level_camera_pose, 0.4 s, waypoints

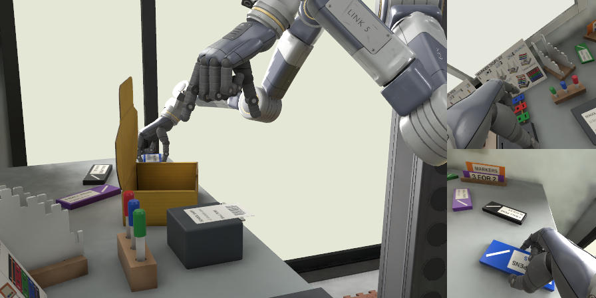R -209 430 1552, 7 88 -46, -99 0 -14, 33, tips 16 13 124, 15 79 125, 6 43 71, -10 40 63, -21 40 57. L -3 148 807, -5 100 2, 89 3 45, 72, tips 15 12 123, 15 -105 124, 6 -43 75, -10 -40 66, -21 -39 60. Base. Camera 444, 0 25 97, 100 0 0
R448607638507588454401500486033t500500500i500500500m500500500r500500500l500500500 L499537452495600502589503545072t500500500i500500500m500500500r500500500l500500500 B500500500

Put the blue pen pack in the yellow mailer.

R449600635507588454401501486018t501519497i501482497m500500495r500500495l500500497 Lm500501501
